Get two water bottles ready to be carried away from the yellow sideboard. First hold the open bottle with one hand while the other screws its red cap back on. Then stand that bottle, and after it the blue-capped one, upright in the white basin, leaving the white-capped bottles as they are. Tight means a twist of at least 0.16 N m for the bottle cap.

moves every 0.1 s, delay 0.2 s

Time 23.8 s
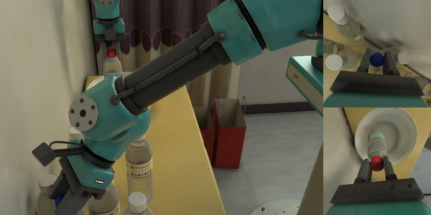C534 R458623508500600500599500517033 L453624348444577469451500587031

R500492500 L500444500
R501483501 L500443500
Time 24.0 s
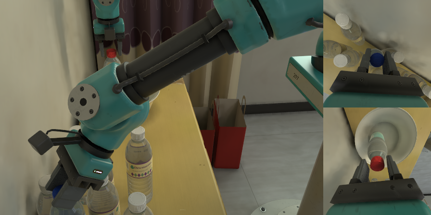C534 R458623508500600500599500517051 L453616348444577468451500587031

R506476506504502503500 L500443500
R513474512508503505500 L500443500
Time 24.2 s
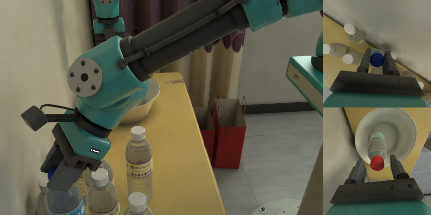C534 R458621508500600500599500517063 L453605348444577469451500587031

R520478518511504509500 L500443501
R525485522512504512500 L500445504
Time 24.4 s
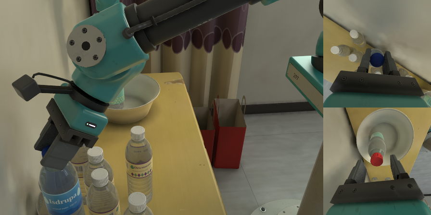C534 R459616509499600503599501516063 L453592348444577469451500587031

R529486523511503514500 L502449515500502501500
R530485522510501515500 L504458529500505501500
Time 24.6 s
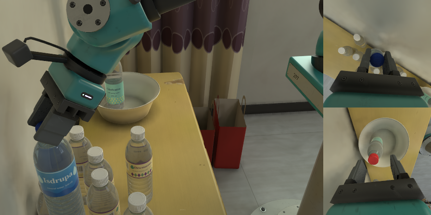C534 R463611512493599511599506513063 L453580348444577469451500587031

R534483520507500517500 L506473543500507500500
R537482518504498518500 L506488551499508500500
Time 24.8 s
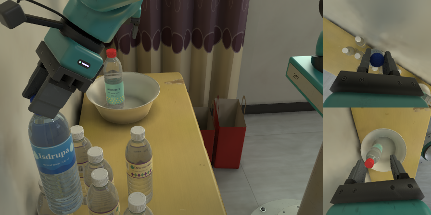C534 R469609517483596520598515512063 L454569351443576469452499588031

R540482516501496517500 L506497555500508500500
R542482512498494516500 L507498556500508500500
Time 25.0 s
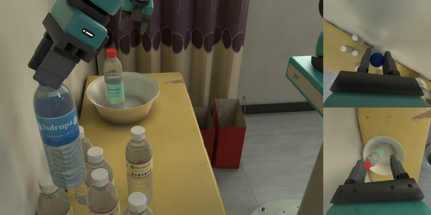C534 R477605522470592526595527513063 L455562360442576472456499590031

R544483508494493514500 L507498556500509500500
R543486505492493511500 L507499556500509500500
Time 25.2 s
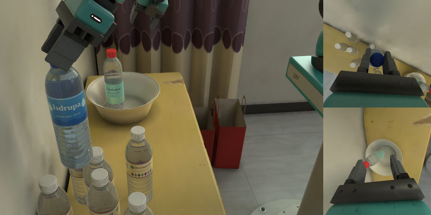C534 R486601525457587526590540516063 L456562372440576476462500592031

R534490502493495507500 L507499556500509500500
R522494501495496503500 L507500557500509500500
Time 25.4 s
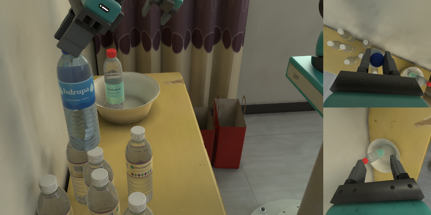C534 R495597527446582520584551519063 L458562384439576479468500595031

R510498500498498501500 L507502555500508500500
L508505556500508500500
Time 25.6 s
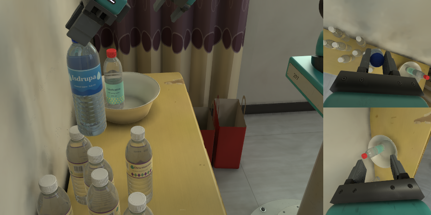C534 R502595527441580514581556520063 L459562393438576483473500596031

R500500500 L507508554500509500500
L507511554500509500500
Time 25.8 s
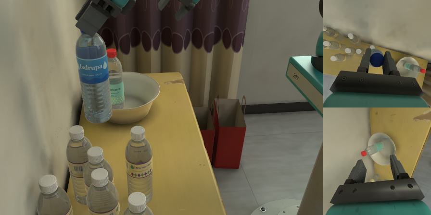C534 R506594527439579510579558520063 L461563409436576488481500598031

L507515554501508500500
L507517552501508500500
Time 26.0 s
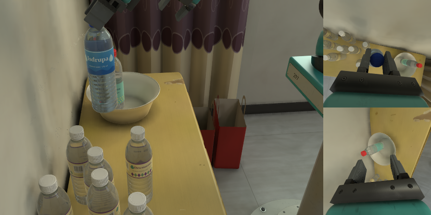C534 R506594527439579510579558520063 L463564421436576492487500599031

L506520552500508500500
L507519551500508500500
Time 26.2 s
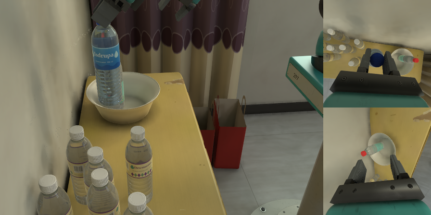C534 R506594527439579510579558520063 L465568432435576496493500600031

L507520552500508500500
L507519552500508500500
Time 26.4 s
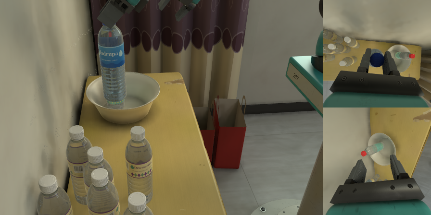C534 R506594527439579510579558520063 L466572444435576500500500600031

L507520552500508500500
L507519551500508500500
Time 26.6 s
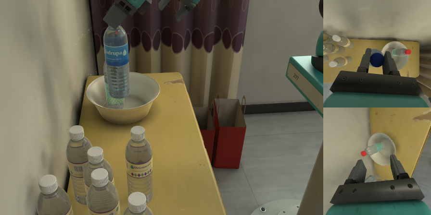C534 R506594527439579510579558520063 L468577455436576504506500600031

L507520552500508500500
L507519552500508500500
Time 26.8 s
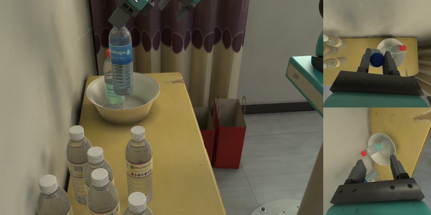C534 R506594527440579510579558520063 L469581467436576508512500599031

L507518549500508500500
L507516544500507501500
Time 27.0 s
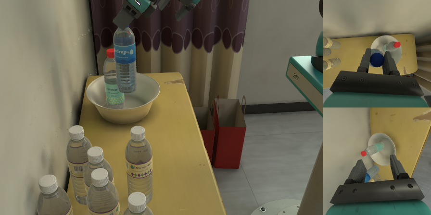C534 R506594527440579510579558520063 L471586478437577511518500598031

L505512533500506501500
L503508523500504500500
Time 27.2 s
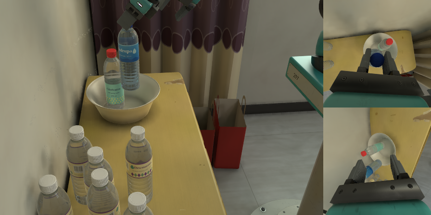C534 R506594527440579510579558520063 L473591489438577515524500597031

L501503511
hold
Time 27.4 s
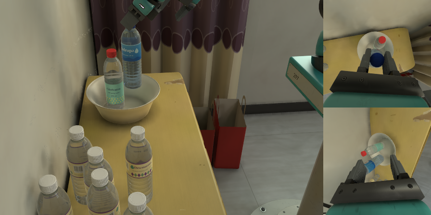C534 R506594527440579510579558520063 L474594497438576518528500596031

hold
hold
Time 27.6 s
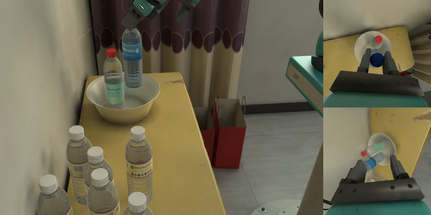C534 R506594527440579510579558520063 L474595500438576519529500596031

L500506497
L499516495
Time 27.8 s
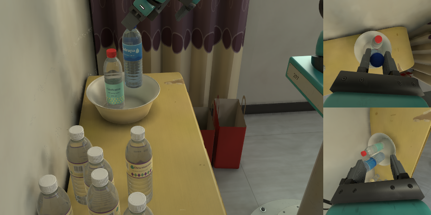C534 R506594527439579510579558520063 L474595500438576519529500596031

L499528495
L499535495
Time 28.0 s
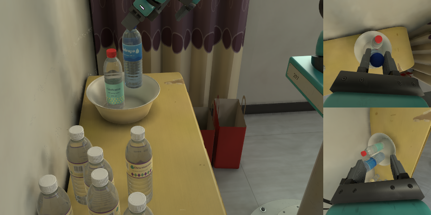C534 R506594527439579510579558520063 L474596500438576519529500596031

L500540496
L500538498
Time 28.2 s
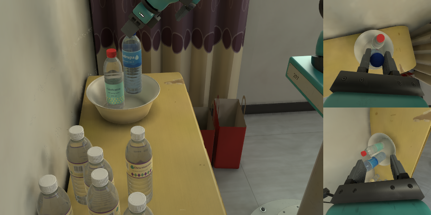C534 R506594527439579510579558520063 L474602498438576519529500596031

L500531500
L500523500
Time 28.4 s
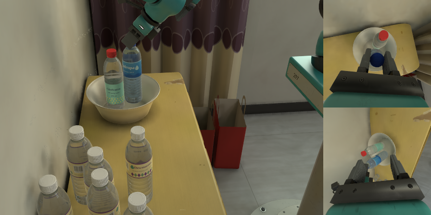C534 R506594527439579510579558520063 L473609498438576519529500596031

L501514500
L501509500
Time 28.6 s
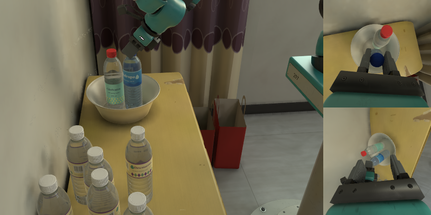C534 R506594527439579510579558520063 L473619498438576519529500596031

hold
hold
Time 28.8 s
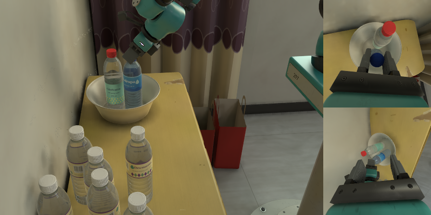C534 R506594527439579510579558520063 L473623498438576519529500596031

hold
L500501500500500500530
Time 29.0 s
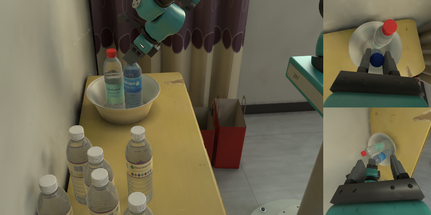C534 R506594527439579510579558520063 L473623498438576519529500596031

hold
hold
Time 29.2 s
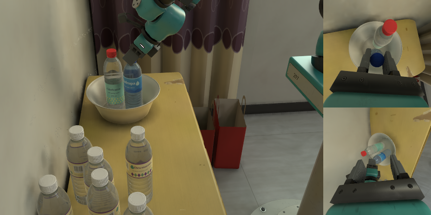C534 R506594527439579510579558520063 L473623498438576519529500596031

hold
hold
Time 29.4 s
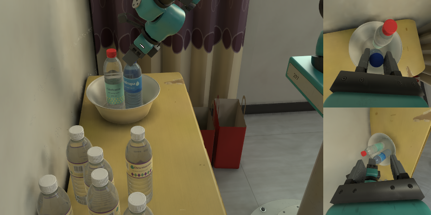C534 R506594527439579510579558520063 L473624497438576519529500596041

hold
hold
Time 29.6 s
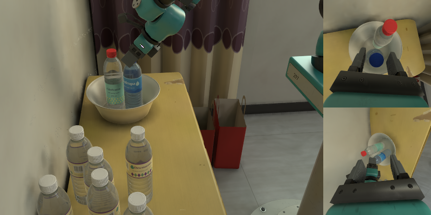C534 R506594527439579510579558520063 L473624498438576519529500596059

hold
L501499500
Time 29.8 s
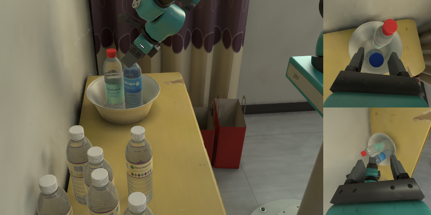C534 R506594527439579510579558520063 L473624498438576519529500596061

L505494498
L510488497
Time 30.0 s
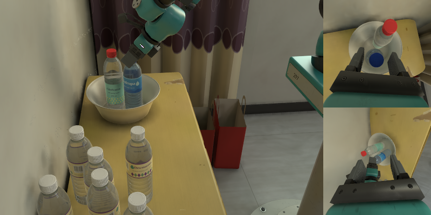C534 R506594527439579510579558520063 L473624498438576519529500596061

L517480494
L523474491501501499500
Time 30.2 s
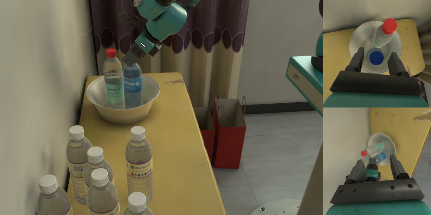C534 R506594527439579510579558520063 L475622497438576519529500596061

L528470486502502498500
L531470483502503496500
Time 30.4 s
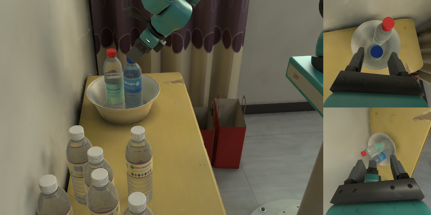C534 R506594527439579510579558520063 L479617495438576520530500595061

L533470482502503496500
L533471482503503497500
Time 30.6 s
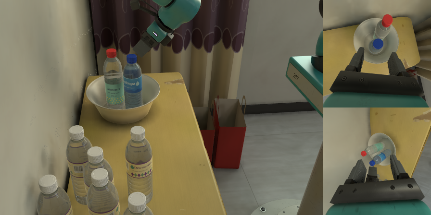C534 R506594527439579510579558520063 L486610492440577522531497595061

L531474483503503497500
L528478484503502498500
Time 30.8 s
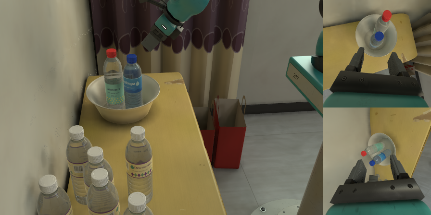C534 R506594527439579510579558520063 L493604488443578524533495594061

L521483488502502498500
L514489493
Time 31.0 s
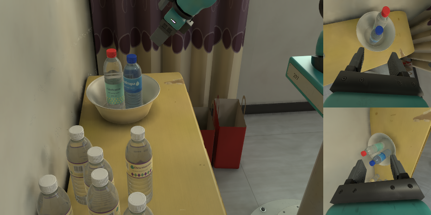C534 R506594527440579510579558520063 L499598484444578527535492593061

L506496496
hold
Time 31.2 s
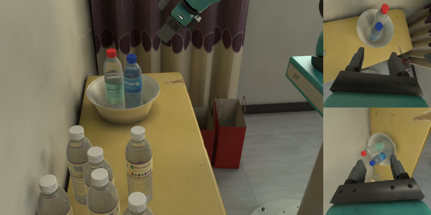C534 R506594527439579510579558520063 L504595482446579529536491593061

hold
L500500500
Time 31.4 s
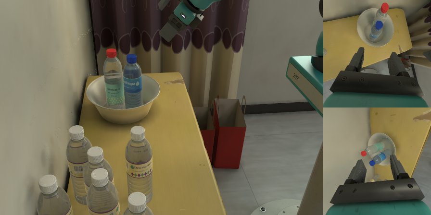C534 R506594527439579510579558520063 L505594481446579529536491593061

hold
hold
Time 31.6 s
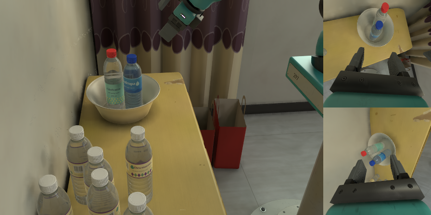C534 R506594527439579510579558520063 L505594481446579529536491593061

hold
hold
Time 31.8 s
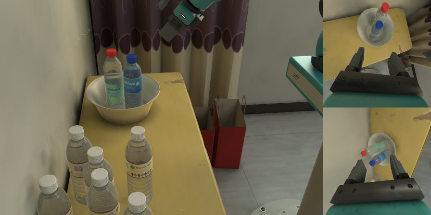C534 R506594527439579510579558520063 L505594481446579529536491593061

hold
hold
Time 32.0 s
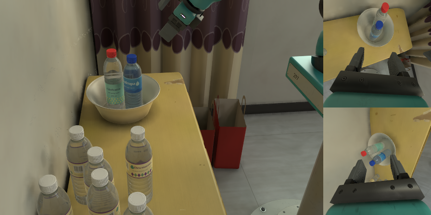C534 R506594527439579510579558520063 L505594481446579529536491593061

hold
hold
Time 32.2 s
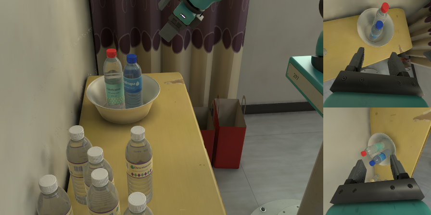C534 R506594527439579510579558520063 L505594481446579529536491593061

done
